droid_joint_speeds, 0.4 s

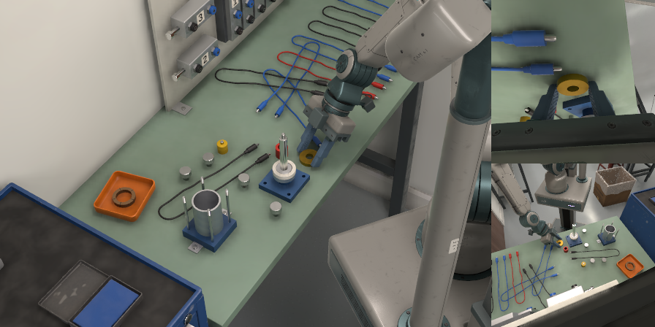R joints 29 49 39 122 8 24 71, 448 137 16, -12 52 -85, -98 -21 1, 43. Torso joints 513. Base. Camera -678 629 1336, 65 -20 -74, -34 -94 -5

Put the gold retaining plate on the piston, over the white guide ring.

[0.10, -0.19, 0.15, 0.03, -0.01, 0.16, 0.11, 0.67, -0.001, 0.000, 0.000, 0.000]
